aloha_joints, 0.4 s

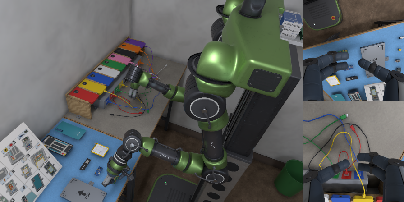R joints -17 3 110 -47 -111 -94, 480 -187 141, 10 -4 -99, -8 100 -5, 14, tips 0 -16 130, 12 15 131, -12 15 131. L joints 12 -26 133 -33 -81 -123, 328 332 122, 8 1 -100, 34 94 3, 18, tips 0 18 129, 12 -17 131, -12 -17 131. Torso joints 749. Base. Camera 76 764 1063, 21 -70 -68, -92 -37 9
[0.203, -0.449, 2.321, -0.580, -1.410, -2.143, 0.15, 0.000, 0.018, 0.129, 0.012, -0.017, 0.131, -0.012, -0.017, 0.131, -0.295, 0.058, 1.923, -0.812, -1.937, -1.649, 0.11, 0.000, -0.016, 0.130, 0.012, 0.015, 0.131, -0.012, 0.015, 0.131, 0.749, 0.000, 0.000, 0.000]

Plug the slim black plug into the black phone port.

[0.203, -0.449, 2.321, -0.579, -1.410, -2.143, 0.15, 0.000, 0.018, 0.129, 0.012, -0.017, 0.131, -0.012, -0.018, 0.131, -0.485, 0.185, 1.650, -0.773, -1.922, -1.457, 0.11, 0.000, -0.017, 0.130, 0.012, 0.015, 0.131, -0.012, 0.015, 0.131, 0.749, 0.000, 0.000, 0.000]
